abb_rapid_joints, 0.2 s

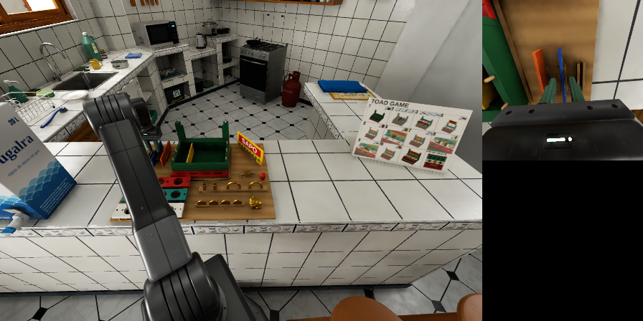R joints 0 64 40 0 75 30, 763 -70 76, 0 0 -100, 51 86 0, 26. Torso joints 538. Base. Head -32 42. Camera -96 -44 675, 63 -39 -67, -53 -85 0
MoveAbsJ [0.4,64.2,40.2,0.1,75.4,30.3], vmax, fine, tool0;
g_MoveTo 25.9;
Set_torso [537.6];
Set_base [0.0,0.0,0.0];
Set_head [-31.8,42.1];

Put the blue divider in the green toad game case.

MoveAbsJ [0.4,65.0,40.9,0.1,74.0,30.2], vmax, fine, tool0;
Set_base [0.1,0.0,0.0];
